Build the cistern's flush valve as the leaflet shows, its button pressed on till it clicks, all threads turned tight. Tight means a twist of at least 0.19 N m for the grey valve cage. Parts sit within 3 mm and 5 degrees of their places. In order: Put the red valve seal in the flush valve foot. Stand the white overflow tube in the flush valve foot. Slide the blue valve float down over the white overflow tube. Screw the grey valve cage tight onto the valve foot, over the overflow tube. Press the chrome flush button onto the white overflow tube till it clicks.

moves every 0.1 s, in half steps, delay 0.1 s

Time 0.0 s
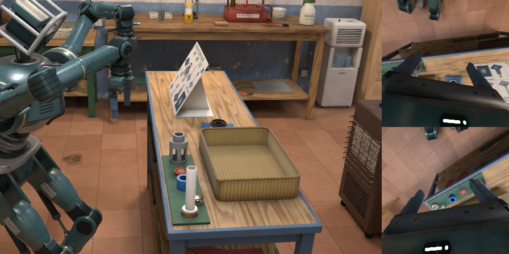C524 R447654627501600500522500597110e404611566 L438645719500600500522500597110e393602778

hold
R500496500 L500496500
R500486500e500486500 L500486500e500486500
R500472500e500470500 L500472500e500470500
R500458500e500460500 L500458500e500458500
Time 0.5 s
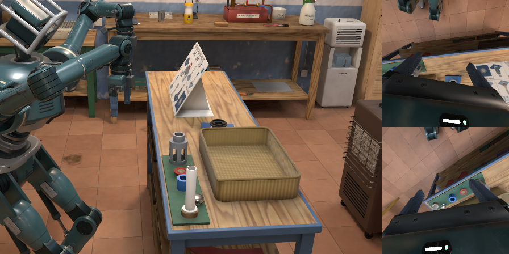C524 R447652627500600500522500597110e404610566 L439643719499600500522500597110e393600778

R500450500e500456502 L500450500e500454498
R500446500e498454502 L500446500e500454498
R500452500e498456502 L500452500e500456498
R500462500e500460500 L500462500e500460500
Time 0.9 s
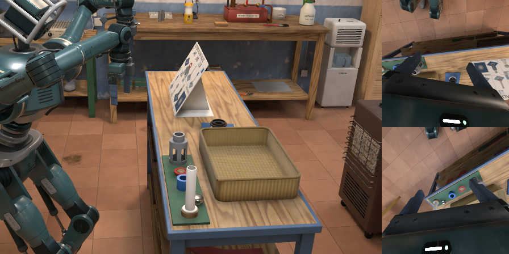C524 R447641627500600500522500597110e404601566 L439632719500600500522500597110e393591777

R500464500e500460500 L500464500e500460502
R500458500e500458500 L500460500e500458500
R500458500e500458500 L500458500e500458500
R500460500e500460500 L500458500e500460500
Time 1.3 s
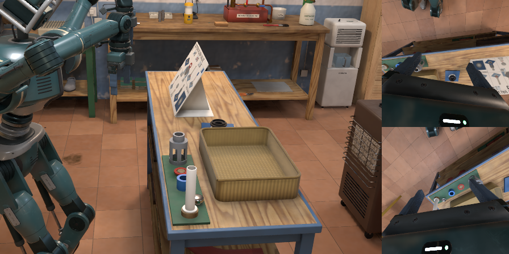C524 R447632627500600500522500597110e404592566 L439624719500600500522500597110e393582777

R500460500e500460500 L500460500e500460500
R500462500e500460500 L500462500e500460500
R500464500e500460500 L500464500e500462502
R500470500e502464498 L500470500e502464504
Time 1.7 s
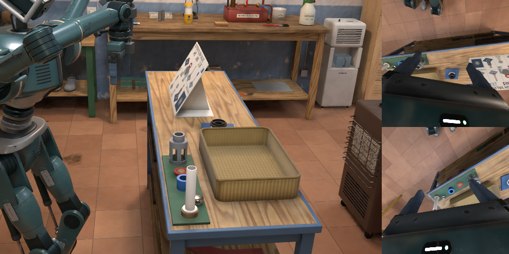C524 R447624627500600500522500597110e404583566 L439615719500600500522500597110e393573777

R500482500e502476498 L500482500e502474504
hold
hold
hold
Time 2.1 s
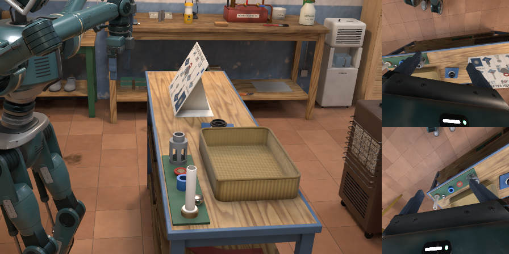C524 R447621627501600500522500597110e404578566 L438612719500600500522500598110e393568778

hold
hold
L500500502500498500500
L502502506498494500500
L505502512496486498500
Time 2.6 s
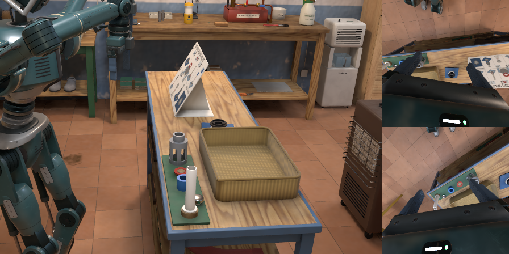C524 R447621627500600500522500597110e404578566 L439612719500600500521501598110e393568778

L507504518494478498500
L509506521492470501500
L512508525490464501500e485524521
L514512531488458501500e481530523
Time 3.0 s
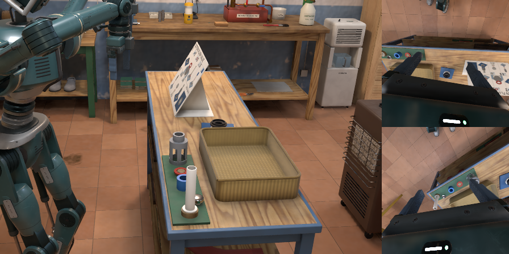C524 R447621627501600500522500597110e404578566 L440613723500600494503506600110e392572781

L514518533484452501500e482540527
L516522533482448503500e486548529
L518528533482444507500e490552529
L518534529481440511500e494558528
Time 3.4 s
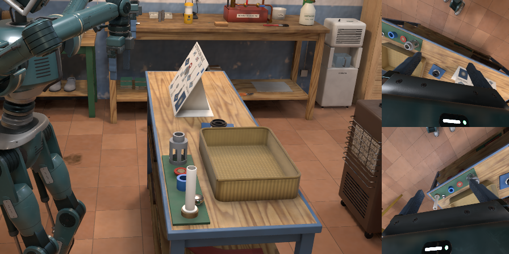C524 R447621627500600500522500597110e404578566 L444617730503599483468517593110e388580787

L519540523479438513500
L521546515477438517500
L522552507477440521500e513574517
L524556494480440525500e519578515
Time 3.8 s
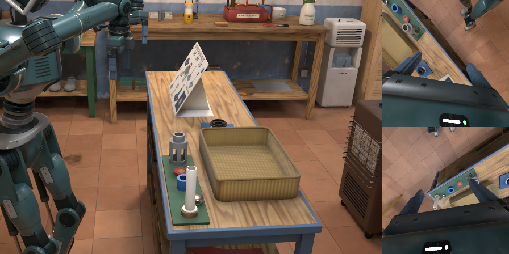C524 R447621627501600500522500597110e404578566 L448626734502595468428524565110e388594792

L525558482482442527500e530574506
L526560468484446531500e538574502
L525560454486448533500e546574493
Re500500500 L524558442488452535500e555564484
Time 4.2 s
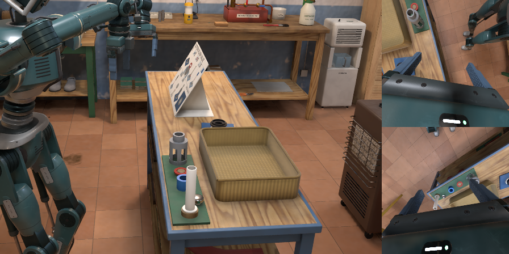C524 R447621627501600500522500597110e404578566 L453638729498590456405511527110e394610794

L522554430494456536500e563552478
L521548419500458536500e574544467
L517546415504462534500e572534463
L513540415508464532500e570522459
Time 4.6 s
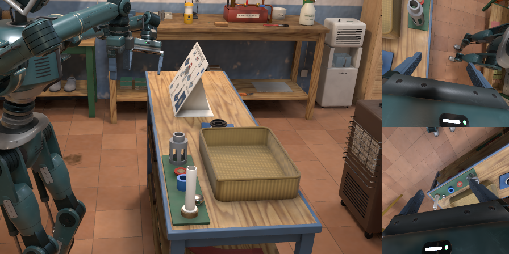C524 R447621627501600500522500597110e404578566 L458649714490587451401486496110e407622789

L506536413514466529500e573510453
L505532416520468525500e573496449
L503528424523470519500e569488446
L500526432525470514500e559480450
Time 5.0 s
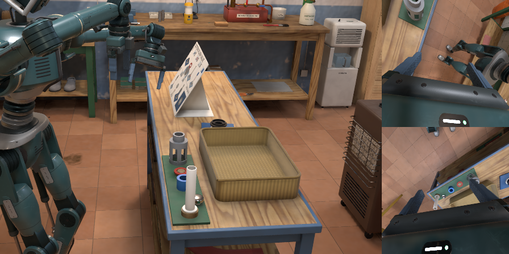C524 R447621627500600500522500597110e404578566 L459657696483589458410468470110e423625779

L498524440527470508500e553474451
L501522450528472504500e549470449
L503518458528472500500e545464447
Re500500500 L504518468526472498500e537460452
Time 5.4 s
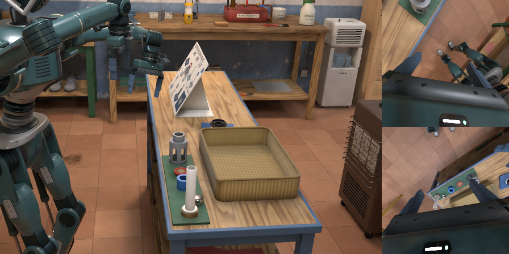C524 R447621627501600500522500597110e404578566 L459662684484595473421472446110e435619767

L504516476524474494500e529456454
L507512482524476492500e524458460
L509508487521478491500e520464463
L510506493517480491500e514468469
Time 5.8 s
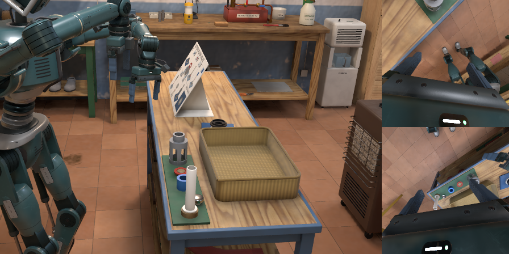C524 R447620627500600500522500597110e404578566 L460665679492599489432486428110e442611757

L508506497513484491500e509474477
L508504497511488491500e507476480
L506502498508492494500e505482484
L504500500506494496500
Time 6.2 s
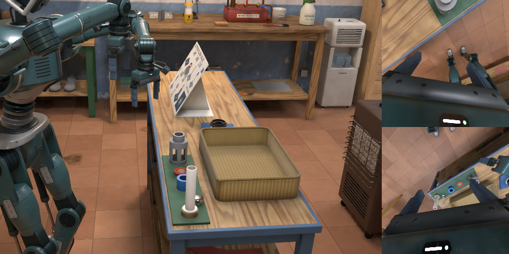C524 R447621627500600500522500597110e404578566 L462666678499600498440498420110e444605752

hold
hold
hold
R497500482 L498508498500506500460
R491500460 L494520498500514500460
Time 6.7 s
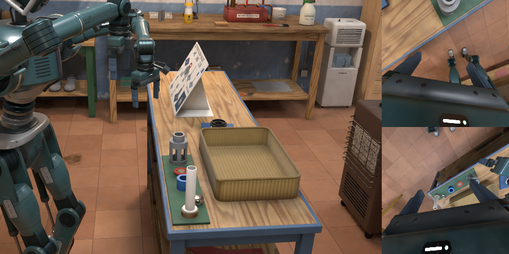C524 R447621627500600500522500597110e404578566 L462666678500600500442500419110e445603750

R484500433 L488532499500522500460
R481500415 L486538501500528502466
R478500405e446518437 L486540501500530502500
R478502399e438518438 L486540501500530500500
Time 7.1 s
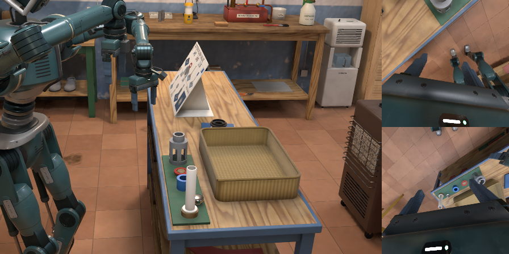C524 R444621615501600500522500597110e398581557 L460672678500600500430500428079e445606750

R477500397 L490530501500524500500
R475500397 L492520501500516500500
R477500397 L496510500
R477500397
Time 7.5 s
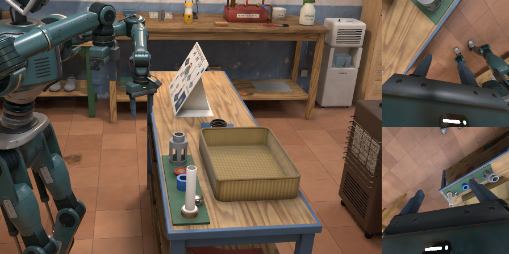C524 R439621593501600500522499597110e384586544 L458679678500600500419500442063e445609750

R477500397e440524466
R477500397e442522472 L500500500
R478500399e446524475
R478502399e451526479
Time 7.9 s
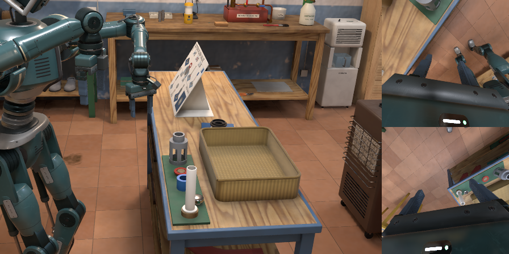C524 R434621570501600501522499597110e372592536 L458679678500600500418500442063e445610751

R478500403e459522485
R480500413e467520488
R486500435e478510493
R491500458
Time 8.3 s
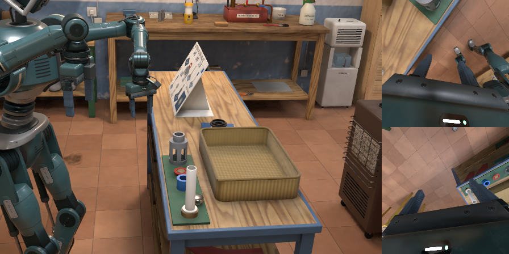C524 R430621550500600501522499597110e362597533 L458679678500600500418500442063e445610750

R497498478
hold
hold
hold
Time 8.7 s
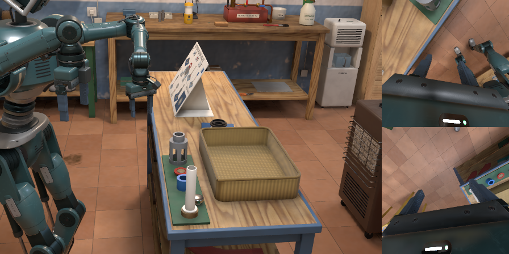C524 R428621544500600500522500597110e360598532 L458679678500600500418500442063e445610750

B503499500
B511494498
R502502500 B524488497
B536482495
B545478494
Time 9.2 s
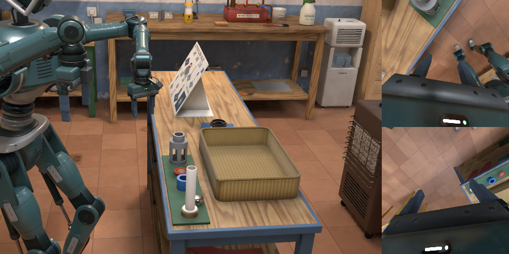C524 R431620541501600500523500597110e364598529 L461679675500600500418500443063e450610747

B552474493
B555472492
B556472492
B552474493
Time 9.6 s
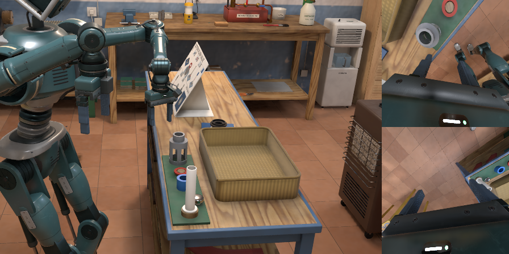C524 R447621524500600500525500597110e379598513 L480679657500600500417500444063e470610730

B546477494
B537481495
B527487496
B514493498
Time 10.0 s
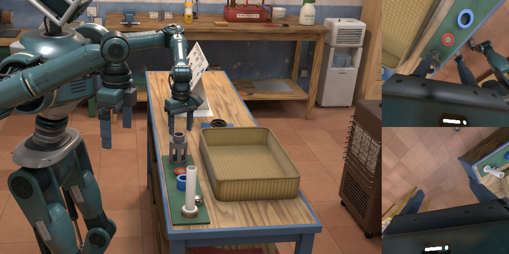C524 R463621507500600500527500596110e394598499 L498679640500600500416500446063e488610713

hold
hold
hold
hold
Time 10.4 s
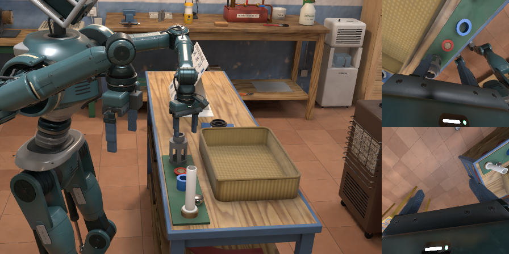C524 R465621505500600500527500596110e396598496 L501679637500600500416500446063e492610710

hold
hold
hold
L498518500
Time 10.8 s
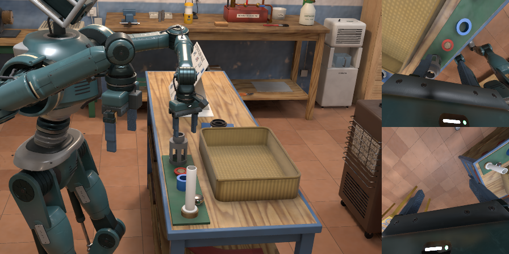C524 R465621505500600500527500596110e396598496 L501679637500600500416500446063e491610710

L498542498
L496568496
L493584495
L491592495
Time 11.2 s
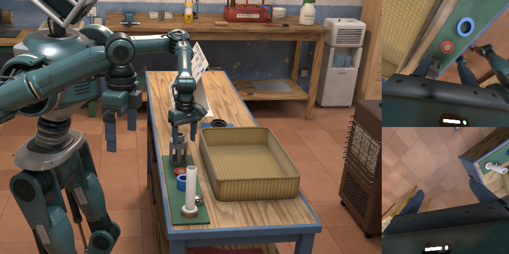C524 R465621504500600500527500596110e396598496 L500690637500600500416500446063e492614709

L492588497
L494570497500502498500
L496546498
L498520500
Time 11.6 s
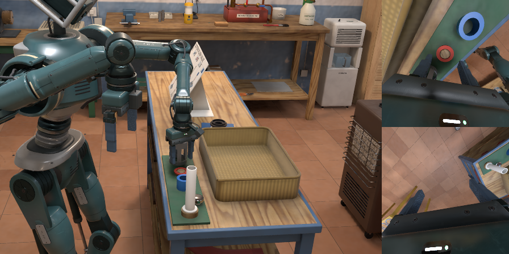C524 R465621504500600500527500596110e396598496 L498706636500600500415500447063e493623705

L500506500
hold
hold
L500516500498500502500e500502500
L500532502498500504500
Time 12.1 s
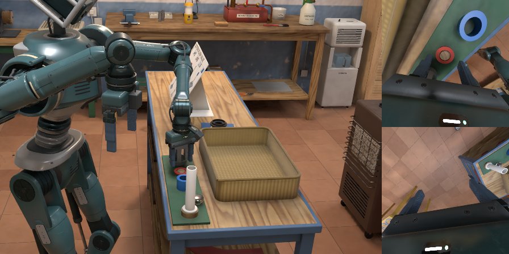C524 R465621504500600500527500596110e396598496 L498708636500600500415500447063e493625705

L500544502
L500548502498500502500
L500540502
L500528500
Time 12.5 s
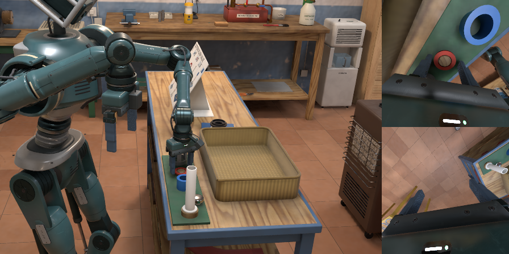C524 R465621504500600500527500596110e396598496 L498718636498600499416497446063e493628704

L500516500
hold
hold
hold
L500498500500500500460
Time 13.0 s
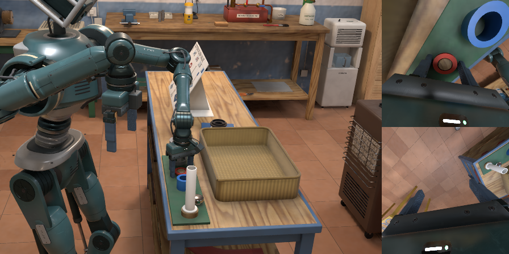C524 R465621504500600500527500596110e396598496 L498720636498600499416498446063e492631703

L500498500500500500460
L500500500500500500460
L500500500500500500460
L500500500500500500490
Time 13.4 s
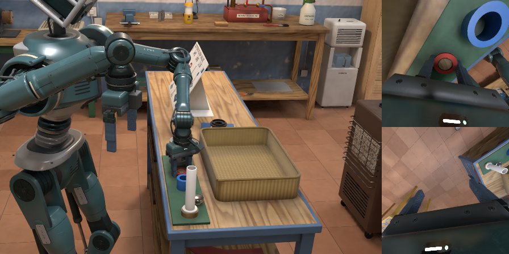C524 R465621504500600500527500596110e396598496 L498720636498600499416498446049e492631703

L500500500500500500490
L500500500500500500490
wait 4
L500472498
L502442498
L502428500500500500490
L500432502500500500490
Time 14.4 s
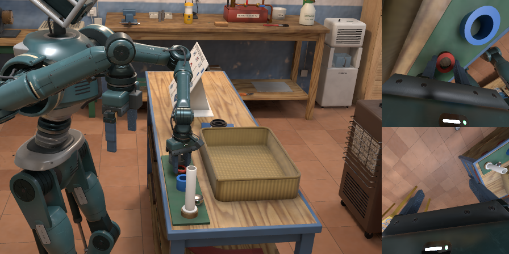C524 R465621504500600500527500596110e396598496 L498714636498600498416498447039e493628704

L500444500500500500490e501468508
L500460500500500500490e501474506
L500480500500500500490
L500494500500500500490
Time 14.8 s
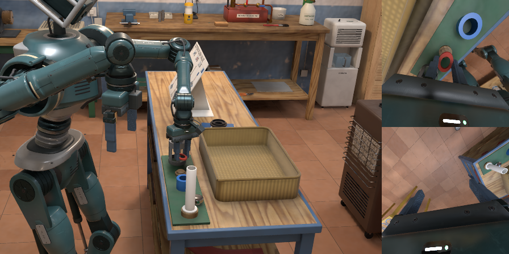C524 R465621504500600500527500596110e396598496 L498702636498600498415498447031e493621707

L498500500502500500490
L500502500502500500490
L500500500500500500490
L500500500500500500490
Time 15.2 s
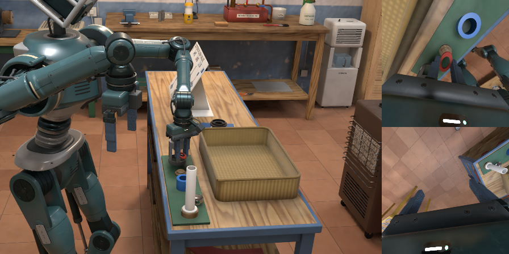C524 R465621504500600500527500596110e396598496 L498701636499600499415498447025e493621707

L500500500500500500490
hold
hold
L506486513500494500500
L512468531500486500500
